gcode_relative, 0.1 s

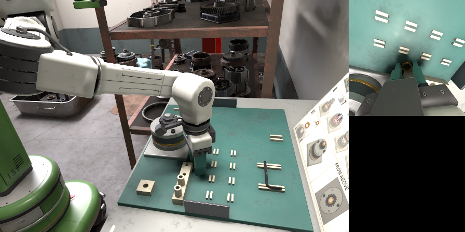R 807 -130 25, 0 0 -100, 43 -90 0, 31. Base. Camera 893 -651 507, -22 83 -52, 97 21 -8

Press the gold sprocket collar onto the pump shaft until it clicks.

G91 G1 X0.0 Y0.0 Z0.0 A0.0 B0.0 C0.0 S0.4
